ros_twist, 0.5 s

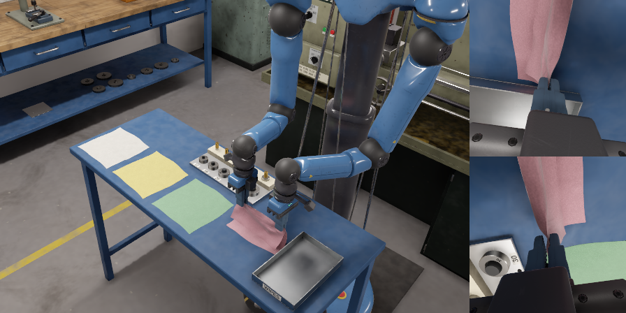R 397 -219 76, 0 1 -100, 95 -32 0, 8. L 445 -61 76, 0 -1 -100, -95 32 0, 2. Base. Camera 1489 252 1141, -73 -34 -59, -44 90 3

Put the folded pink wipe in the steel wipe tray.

right_twist: {linear: {x: 0.078, y: 0.041, z: 0.068}, angular: {x: -0.03, y: -0.07, z: 0.43}}
right_gripper: {position: 0.004}
left_twist: {linear: {x: 0.009, y: 0.057, z: 0.070}, angular: {x: -0.02, y: -0.08, z: 0.43}}
left_gripper: {position: 0.000}
cmd_vel: {linear: {x: 0.000, y: 0.000}, angular: {z: 0.000}}
